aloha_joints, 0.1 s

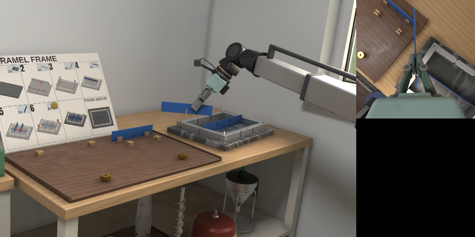R joints 6 98 174 182 26 -75 130, 948 7 128, 41 38 -83, 68 -74 -1, 2. Torso joints 578. Base. Camera -150 1242 521, 67 -70 -26, -70 -70 9
[0.099, 1.704, 0.174, 0.182, 0.451, -1.314, 2.273, 0.02, 0.578, 0.000, 0.000, 0.000]

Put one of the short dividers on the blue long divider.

[0.145, 1.705, 0.153, 0.162, 0.295, -1.196, 2.603, 0.00, 0.578, 0.000, 0.000, 0.000]
